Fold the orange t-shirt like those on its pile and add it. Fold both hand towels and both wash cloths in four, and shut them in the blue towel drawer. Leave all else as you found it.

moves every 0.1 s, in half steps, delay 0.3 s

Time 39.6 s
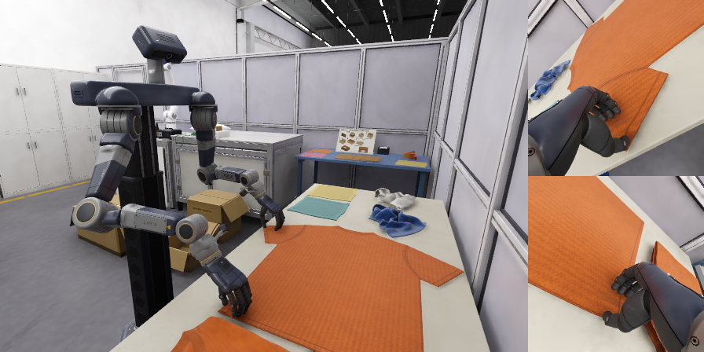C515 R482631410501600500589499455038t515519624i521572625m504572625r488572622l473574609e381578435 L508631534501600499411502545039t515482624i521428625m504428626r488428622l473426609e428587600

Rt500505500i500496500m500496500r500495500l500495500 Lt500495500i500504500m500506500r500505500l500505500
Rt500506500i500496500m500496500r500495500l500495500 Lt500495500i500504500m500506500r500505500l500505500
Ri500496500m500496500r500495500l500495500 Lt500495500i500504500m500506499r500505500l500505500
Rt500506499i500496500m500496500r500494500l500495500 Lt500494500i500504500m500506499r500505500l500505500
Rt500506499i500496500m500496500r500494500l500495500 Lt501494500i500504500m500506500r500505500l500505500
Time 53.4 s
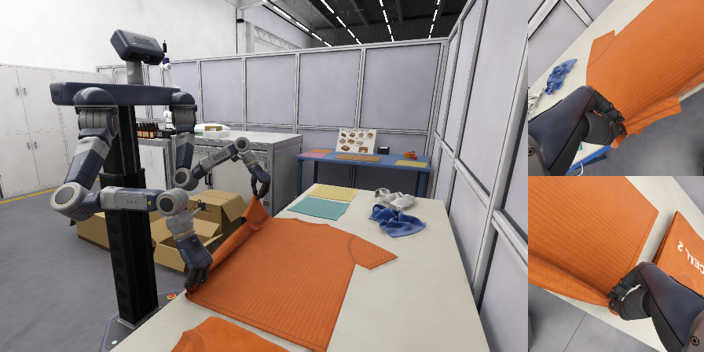C515 R452622425473595514585530457000t513541624i521552626m506553626r487547621l473549609e365569437 L495598540488599507411486544000t516462625i522449626m505451626r488453622l472451609e414582548

R469500518 B515500500
R469500518 B516500500
R470498517 B517500500
R470498517 B517500500
R469498518 B516500500
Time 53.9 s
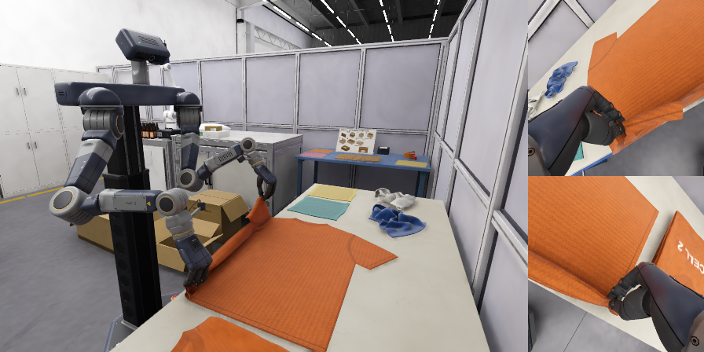C515 R451622425473595514585530457000t513541624i521552626m506553626r487547621l473549609e365572437 L502598537488599507411486544000t516462625i522449626m505451626r488453622l472451609e422582545

R468498516 B516500499
R466498517 B517500499
R469500518e477504512 B517500500
R472500516 B516500500
R471498514 B515500500
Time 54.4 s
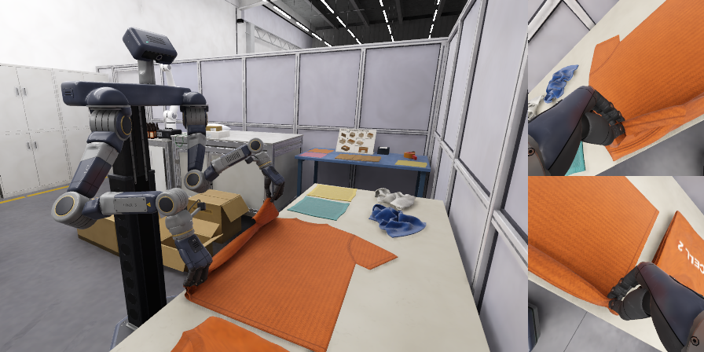C515 R451621425473595514585530457000t513541624i521552626m506553626r487547621l473549609e365576438 L510598533488599507412486544000t516462625i522449626m505451626r488453622l472451609e430582541

R470498517 B514500500
R472498516 B514500500
R473498513 B513500500
R478500513 B512500500
R479500512 B511500500
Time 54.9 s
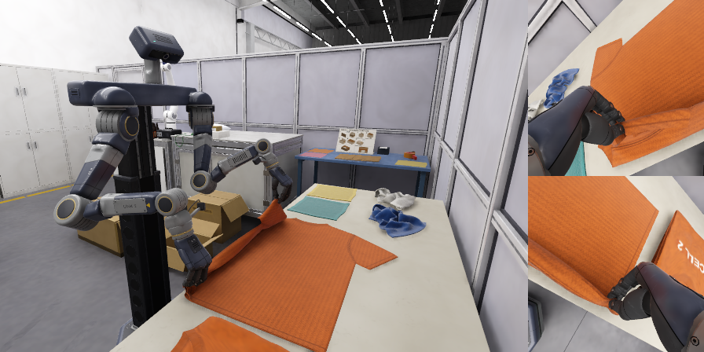C515 R451622425473595514585530457000t513541624i521552626m506553626r487547621l473549609e365578439 L518598529488599507412486544000t516462625i522449626m505451626r488453622l472451609e437582537

R480498510 B510500500
R482498509 B509500500
R485498510 B508500500
R488498508 B506500500
R489498505 B504500500
